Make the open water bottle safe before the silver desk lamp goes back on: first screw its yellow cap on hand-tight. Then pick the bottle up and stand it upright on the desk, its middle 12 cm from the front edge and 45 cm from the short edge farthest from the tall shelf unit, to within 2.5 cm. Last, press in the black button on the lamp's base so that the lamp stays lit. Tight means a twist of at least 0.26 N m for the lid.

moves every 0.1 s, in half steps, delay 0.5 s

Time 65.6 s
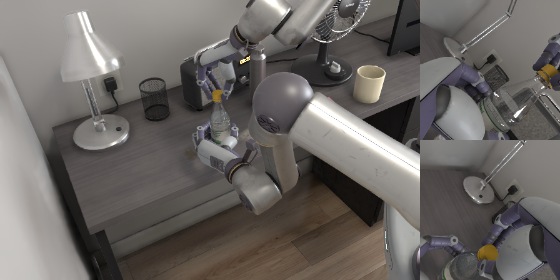C540 R493636455500600499416501554019t516535636i524570638m505572638r487566633 L493661456516505599599500484045t517484637i525423638m506423638r486423633

R500500500501564498500m500486494 Li500510498r499503499
R500500500501554498500t506528489i499483494 Li500510498r499503499
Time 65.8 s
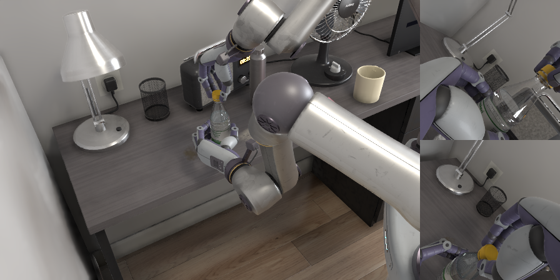C540 R493636455500600499436501577019t516535636i524570638m506572638r487566633 L493661456516505599599500484045t517484637i525422638m505422638r486422634

R500500500500548500500t507521493i499487496m500488495 Li500510498r499502499
R499498502500540500500t508525491i499486495m500487495 Li500510498r499502499
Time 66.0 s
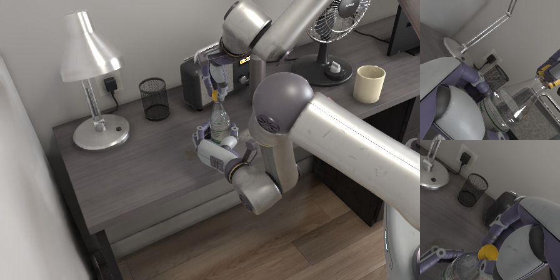C540 R493636455500600499462501593019t515536636i524570638m506572638r487566633 L493661456516505599599500484045t517484637i525422638m506422638r486422634

R499498502501534498500t509528489i499484494m500486494 Li500509498r499502500
R500500500501528498500t510531487i499483494m500485494 Lt503480497i500510498r499502500
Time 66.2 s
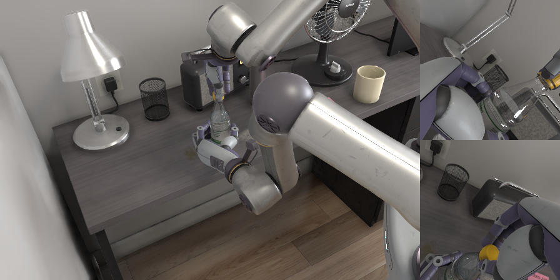C540 R493636455500600499487501599018t514536636i524569637m505573638r487566633 L493661456516505599599500484045t516484637i525423638m505422638r486422633

R500500500502522501500t512531487i499484494 Li500510498r499503499
R500498500500514500500 Li500510497m500507497r499503499
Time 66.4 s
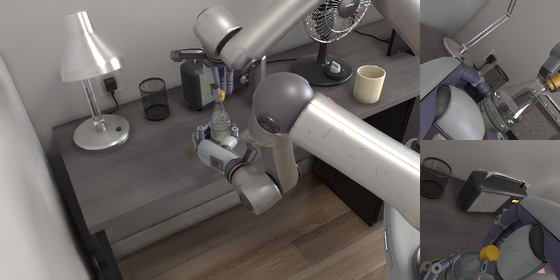C540 R493636455500600499507501600019t513536636i524569637m505573638r487566633 L493661456516505599599500484045t516484637i525423638m506422638r486422633

Li500510497r499503499
Rt515530488i499486495 Lt504481497r499503499
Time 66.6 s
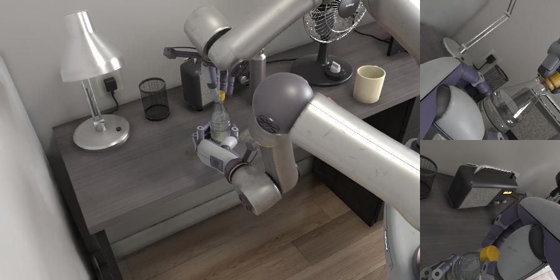C540 R493636455500600499521501598019t511536636i524568637m505573638r487566633 L493661456516505599599500484045t515484637i525423638m505422638r486421633

Li500510498r499503499
R502498501500502500500t516529488 Li500510498r499503500
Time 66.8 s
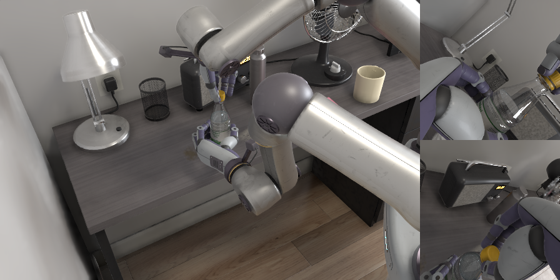C540 R493636455500600499531501595018t510536636i524567637m506573638r487566633 L493661456516505599599500484045t515483637i525423638m505422638r486421634

R499500502500514500500 Li500510498r499502500
R499500502500524500500 Li500510498r499503499
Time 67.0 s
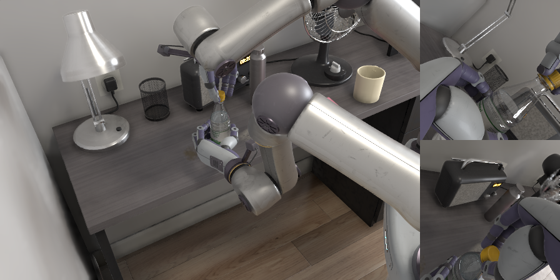C540 R492636455500600499534501594018t510536635i524567637m506574638r487566633 L493661456516505599599500484045t515483637i525423638m505422638r486421633

R497498501500524500500t516528489i499487495 Li500510498r499504499
R497500501500520500500 Li500510498r499504499
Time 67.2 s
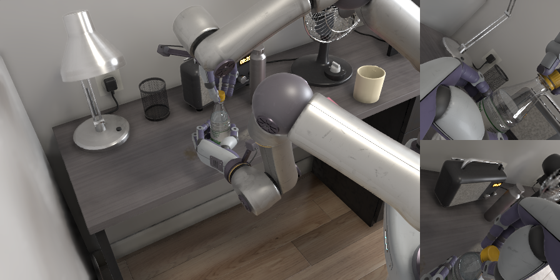C540 R492636455500600499534501594018t510536636i524567637m506573638r487566633 L493661456516505598599500484045t515483637i525423638m505422638r486421633

R500500500500512500500 Lt503481497i500512497m500510497r499503499
Lr499503499
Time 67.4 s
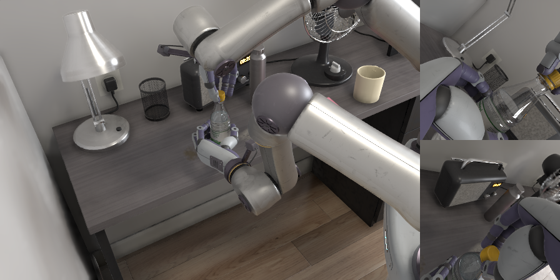C540 R493636455500600499535501594018t511536636i524567637m505573638r487566633 L493661456516505598599500483045t516483636i525422638m506422638r486421634

Rt517528488 Lr499503499
Lr499503500
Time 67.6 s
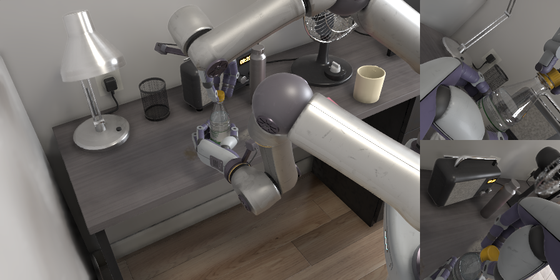C540 R492636455500600499544501590018t511536636i524567637m506573638r487566633 L493661456517505598599500483043t516482636i525423638m505422638r486421633

Rt514522493i499490497m500488496 Lr499503500
Rt505507499i500496499m500496499 Lr499503500
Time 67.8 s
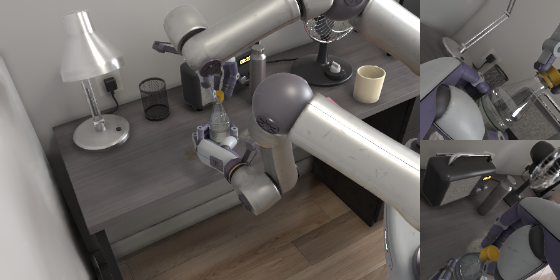C540 R492636455500600499549501587018t511536636i524567637m506573638r487566633 L493661456517505598599500483043t517481636i525423638m505422637r486421633

Rt500499500i500501500m500501500r500501500 Lr499503499
Rt500499500m500501500r500502500 Lr499503499
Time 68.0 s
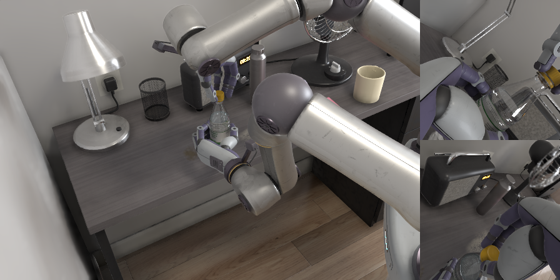C540 R492636455500600499549501587018t511536636i524567637m505573638r487566633 L493661456517505598599500483042t517481636i525423638m506423638r486421633

Rt502499500i500503500m500502500r500503500 Lr499503499
Rt502499500i500503500m500502500r500503500 Li500511498r499502500
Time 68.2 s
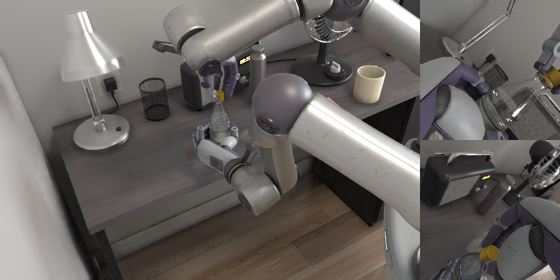C540 R492636455500600499549501587018t511536636i524567637m505573638r487566633 L493661456517505598599500483042t517481636i525423638m505423638r486421633

Rt503494500i501506500m500504499r499506500 Li500511498r499502500
Rt505494500i501506500m500502499r499507500 Li500511498r499502500
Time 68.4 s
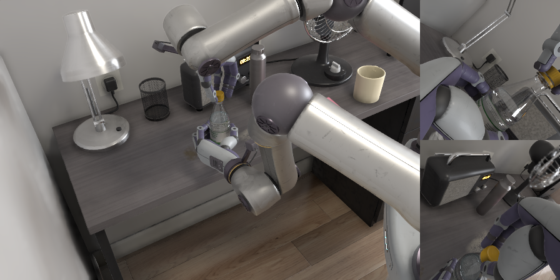C540 R492636455500600499549501587020t510534636i524567637m506574639r487566633 L493661456517505598599500483042t517481636i525423638m506423638r486422634

Rt505495500m500499499 Li500511497r499503500
Rt504499501i500501501m500497500r500503500 Lt501480497i500511497r499503499
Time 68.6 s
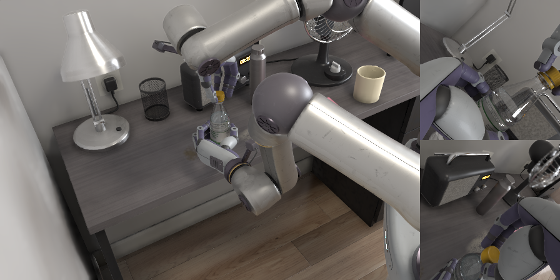C540 R492636455500600499549501587022t509533636i524568637m505575639r487567633 L493661456516505599599500484042t517482636i525424638m506423637r486422633

Rt502496501i500504501m500502500r500505500 Li500511497m500508498r499503499
R499494502502498501500t501495500i501506500m500505500r499507500 Lr499502499
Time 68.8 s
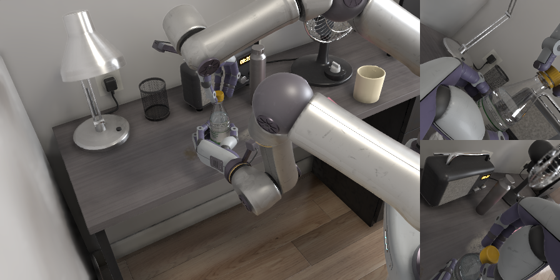C540 R492636455500600499550501587026t510532636i524571637m505577639r487569634 L493661456516505599599500484042t517482636i525424638m506423637r486422633

R499486502501494503500t500495500 Li500511498r499502500
R500478500499486504500 Lt500480497i500511498r499502500
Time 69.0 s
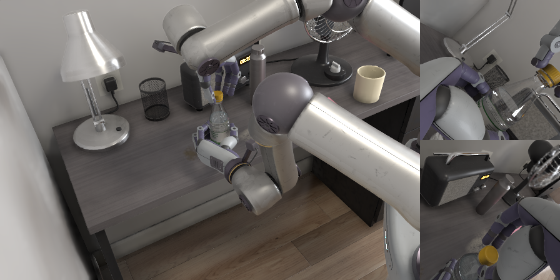C540 R492636455500600499550501587033t514528636i525575637m505579638r486574634 L493661456516505599599500484042t518482636i525424638m505424637r486422633

R498470499499478504500t500499500 Li500511497r499502500
R496466499498472506500 Li500511497r499503499
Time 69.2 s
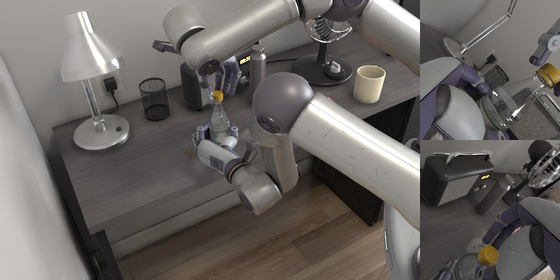C540 R492636455500600499550501587033t516527637i525576638m505577638r486576634 L493661456516505599599500484042t518482636i525424638m506424637r486423633

R493466500497468508500 Li500511497r499503499
R490470501497464508500 Li500511498r499503499
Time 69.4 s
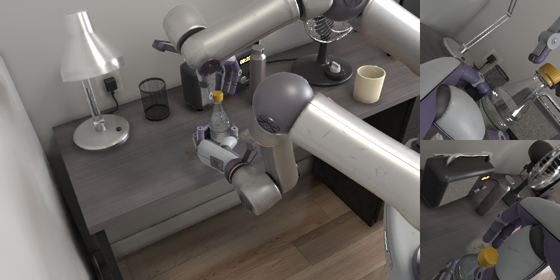C540 R492635456499600499549501587041t516523637i525580638m505581638r486581634 L493661456516505599599500484042t518482636i525424638m506424638r486423633

R486476500500462507500 L500498500i500511498r499502500
R480486501501464506500 L500494500i500511497r499502500
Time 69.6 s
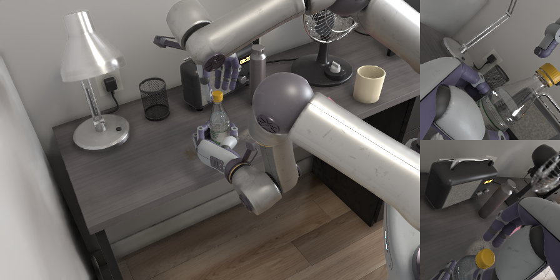C540 R492632455497600499543502590044t516521637i525582638m506582638r485582634 L493661456516505599599500484042t518482637i525424638m506424638r486423634

R478496500501462503500 L500488500i500511497m500508497r499502500
R475508502501462503500 L500476500i500511497r499503499
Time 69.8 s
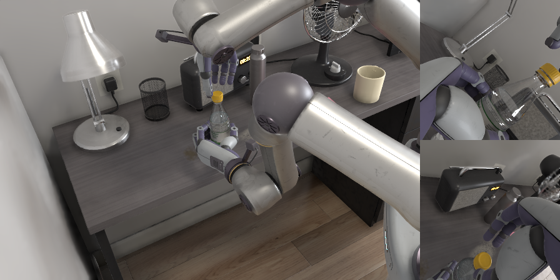C540 R491628455495600498532504595044t516522637i525582638m505582638r485582634 L493661456516505599599500484042t518482637i525424638m506424638r486423633

R470514502502462501500 L499464502i500510498r499503499
R465522503503462499500 L500462507i500510498r499503499
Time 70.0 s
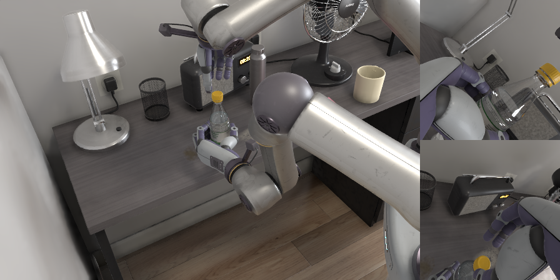C540 R490625455493600496518505598044t516522637i525582638m506582638r485582634 L493661456516505599599500484042t517482637i525424638m505424638r486423633

R459530504503462499500 L503464517i500510498r499503499
R456540505503464499500 L510472533i500511497r499503499
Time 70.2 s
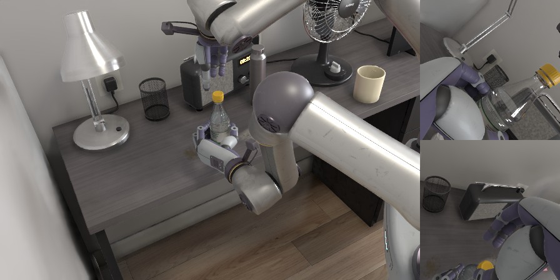C540 R487624455492600496504504600044t516522637i525582638m505582638r485582634 L493661456516505599599500484042t517482637i525424638m505424638r486422634

R452546504503464499500 L513482547i500511497r499502499
R447552508503462499500 L514494559i500511497r499502500
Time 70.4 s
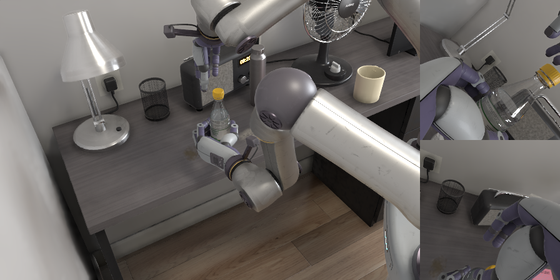C540 R484625456492600495489504599044t516522637i525582638m506582638r485582634 L493658456516505599599500484042t516482637i525424638m506424638r486422634

R442558508504462501500 L515504565i500510498r499502500
R439564510504462501500 L513516554i500510498r499502500
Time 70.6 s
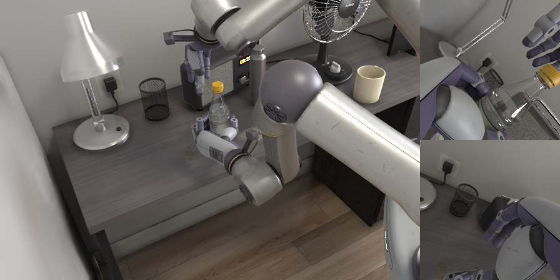C540 R480628456494600495475503597044t516522637i525582638m506582638r485582634 L493654457516505599599500484042t516482637i525424638m506424638r486422634

R435566512503462502500 L509524537i500510498r499503499
R430568516504464505500 L504532519i500511497r499503499
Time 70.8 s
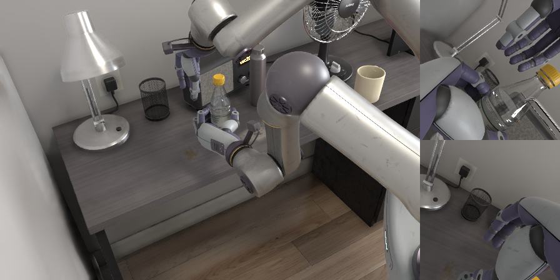C540 R475632456495600496461502592044t516522637i525582638m505582638r485582634 L495651461516505599599500484042t516482637i525424638m505424638r486422633

R431564514506466506500 L503534507i500511497r499503499
R436560513506470506500 L500532500i500511498r499502500
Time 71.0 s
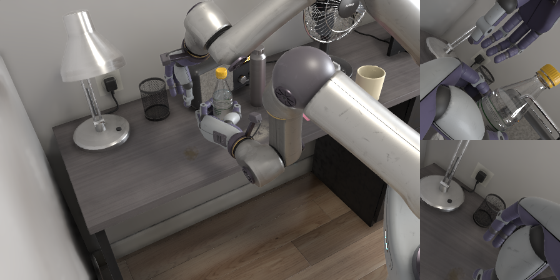C540 R469638457496600497448501586044t516522637i525582638m506582638r485582634 L496651468516505599599500484042t516482637i525424638m506424638r486422634

R448544514504478508500 L500524500i500510498r499502500
R463530512503486507500 L500514500i500510498r499503499
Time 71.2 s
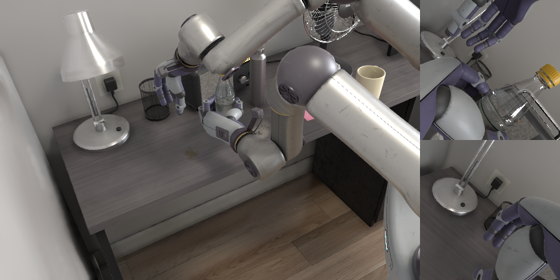C540 R462645458497600498436500577044t516521637i525582638m505582638r485582634 L497653474516505599599500484042t516482637i525424638m505424638r486422634

R478518507502492504500 L500506500i500511497r499503499
R489510505501496503500 Li500511497r499503499
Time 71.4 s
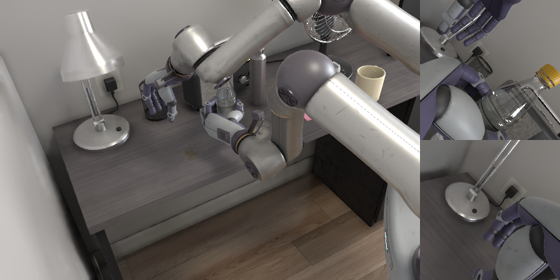C540 R455653460496600499426497567044t516521637i525582638m506582638r485582634 L498657475516505599599500484042t516482637i525424638m506424638r486422633

Li500511497r499502500
Li500511497r498502500
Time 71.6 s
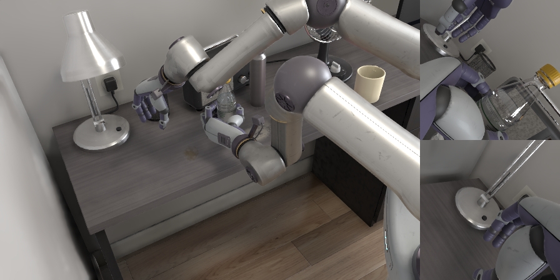C540 R448658462494600501419495559044t516521637i525582638m505582638r485582634 L498660475516505599599500484042t516482637i525424638m505424638r486422634

Li500511497r498502500
L500500500i500511497r499502500
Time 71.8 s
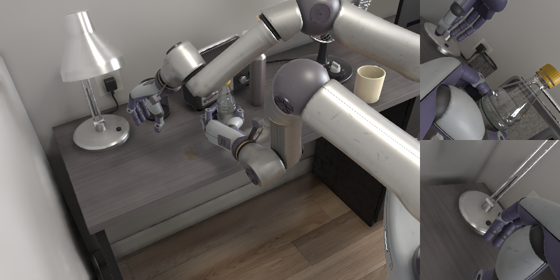C540 R445661463492600502417493555044t516521637i525582638m506582638r485582634 L498661475516505599599500484042t517482637i525424638m506424638r486422633

Li500511497r499502500
Li500511497r499503499
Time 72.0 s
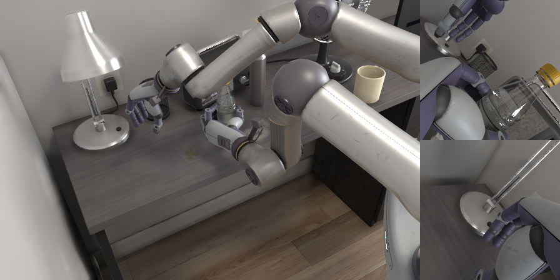C540 R444662463492600502416492554044t516521637i525582638m506582638r485582634 L498661475516505599599500484042t517482637i525424638m505424638r486423633

Li500511497r499503499
Lt500483497i500509498m500507497r499502499
